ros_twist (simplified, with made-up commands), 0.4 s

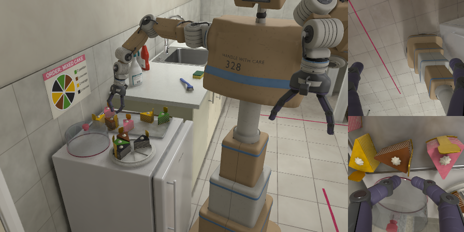R 168 -689 116, 25 -11 -96, -10 99 -13, 14, tips 0 -16 146, 0 15 146. L 428 252 442, 0 0 -100, 0 -100 0, 126, tips 0 75 146, 0 -74 147. Base. Camera 1168 307 824, -75 -46 -48, -52 85 -1

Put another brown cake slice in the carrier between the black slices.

right_twist: {linear: {x: 0.000, y: 0.000, z: -0.010}, angular: {x: -0.01, y: 0.00, z: 0.00}}
right_gripper: {position: 0.014}
right_thumb: {thumb_x: 0.000, thumb_y: 0.000, thumb_z: 0.000}
right_index: {index_x: 0.000, index_y: 0.000, index_z: 0.000}
left_twist: {linear: {x: 0.001, y: 0.000, z: -0.001}, angular: {x: 0.00, y: 0.00, z: 0.00}}
left_gripper: {position: 0.126}
left_thumb: {thumb_x: 0.000, thumb_y: 0.000, thumb_z: 0.000}
left_index: {index_x: 0.000, index_y: 0.000, index_z: 0.000}
cmd_vel: {linear: {x: 0.000, y: 0.000}, angular: {z: 0.000}}
